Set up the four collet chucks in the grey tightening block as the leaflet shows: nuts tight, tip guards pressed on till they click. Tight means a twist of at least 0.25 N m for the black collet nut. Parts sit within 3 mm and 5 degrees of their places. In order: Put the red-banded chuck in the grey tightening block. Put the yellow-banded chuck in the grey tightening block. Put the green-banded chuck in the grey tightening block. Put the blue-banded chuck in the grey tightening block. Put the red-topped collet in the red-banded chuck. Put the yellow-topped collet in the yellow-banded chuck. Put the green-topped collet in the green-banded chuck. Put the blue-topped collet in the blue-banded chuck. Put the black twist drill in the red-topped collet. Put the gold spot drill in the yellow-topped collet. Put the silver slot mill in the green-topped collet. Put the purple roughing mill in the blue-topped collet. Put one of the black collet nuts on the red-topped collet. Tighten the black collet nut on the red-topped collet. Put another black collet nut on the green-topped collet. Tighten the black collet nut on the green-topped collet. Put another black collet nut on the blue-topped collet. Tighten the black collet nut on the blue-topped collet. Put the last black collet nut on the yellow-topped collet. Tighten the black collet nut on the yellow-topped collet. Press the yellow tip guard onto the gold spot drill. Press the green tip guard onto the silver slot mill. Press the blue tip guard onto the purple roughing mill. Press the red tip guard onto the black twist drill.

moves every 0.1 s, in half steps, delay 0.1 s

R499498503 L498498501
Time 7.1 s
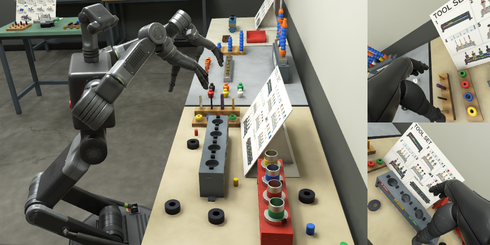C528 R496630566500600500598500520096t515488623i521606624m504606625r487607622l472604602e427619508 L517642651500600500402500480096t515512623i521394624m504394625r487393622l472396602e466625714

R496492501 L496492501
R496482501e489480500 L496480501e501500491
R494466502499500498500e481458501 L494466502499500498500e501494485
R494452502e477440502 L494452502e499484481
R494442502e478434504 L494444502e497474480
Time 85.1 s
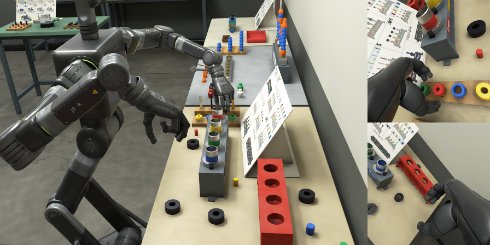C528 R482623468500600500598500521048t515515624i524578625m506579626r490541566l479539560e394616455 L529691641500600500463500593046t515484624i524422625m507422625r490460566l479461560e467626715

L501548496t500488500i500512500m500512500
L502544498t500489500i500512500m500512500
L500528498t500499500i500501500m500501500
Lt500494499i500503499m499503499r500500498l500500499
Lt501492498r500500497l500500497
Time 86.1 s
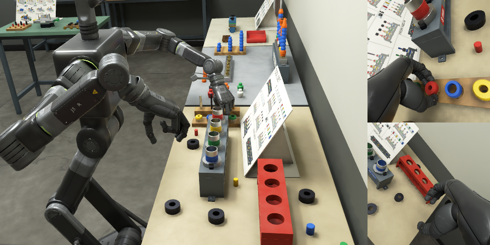C528 R482623468500600500598500521048t515515624i524578625m506579626r490541566l479539560e394616455 L529698640500600500463500593025t515474624i524433625m506434625r490460560l479460555e468629713

Lt501484496i499509498l501499498
Lr500499498l500499498
hold
L500486502
L500466502r499499498l500499498e497480506
L502436498
L501414490
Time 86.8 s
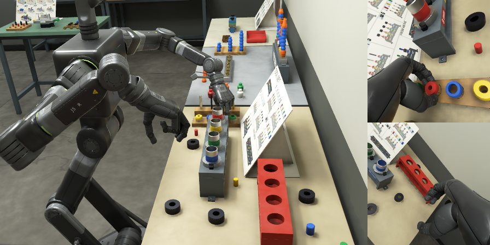C528 R482623468500600500598500521048t515515624i524578625m506579626r490541566l479539560e394616455 L529694641500600500463500593025t515474624i524433625m506434625r490458557l478458552e467626714

L497402476r500499499
R500498500 L493398463
L491404445
L488414427
L487426415
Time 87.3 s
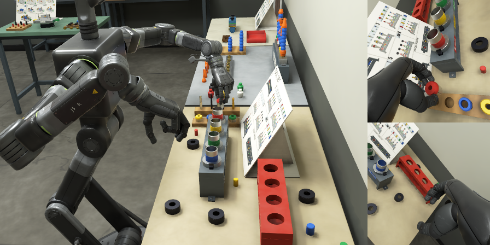C528 R482623468500600500598500521048t515515624i524578625m506579626r490541566l479539560e394616455 L528671632500600500463500593025t515474624i524433625m506434625r490458556l478458551e472621712

L486430411e555484460
L486434411e558482454
L486436413e560480448
L488446421
L489464435
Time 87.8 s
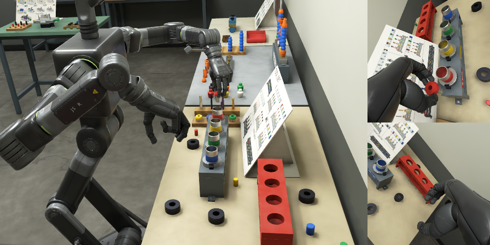C528 R482623468500600500598500521048t515515624i524578625m506579626r490541566l479539560e394615455 L524655610500600500463500593025t515474624i524433625m506434625r490458556l478458551e486618701

L492492455
L495518474
L497528492
L498518500
hold
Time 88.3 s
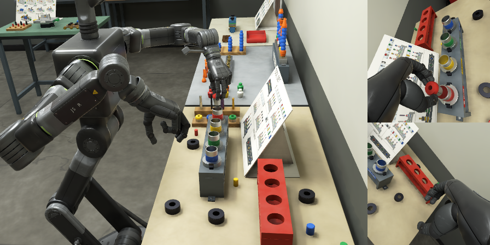C528 R482623468500600500598500521048t515515624i524578625m506579626r490541566l479539560e394615455 L523657601500600500463500593025t515474624i524433625m506434625r490458556l478458551e489619696

hold
hold
L500518502
L500536502
L500542502
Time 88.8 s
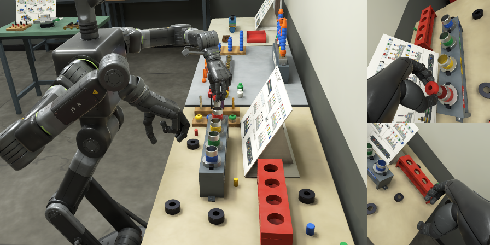C528 R482623468500600500598500521048t515515624i524578625m506579626r490541566l479539560e394615455 L523659601500600500463500593025t515474624i524433625m506434625r490458556l478458551e489621696

L502532502498500500500
L500526502
L500518502
L498510502
hold
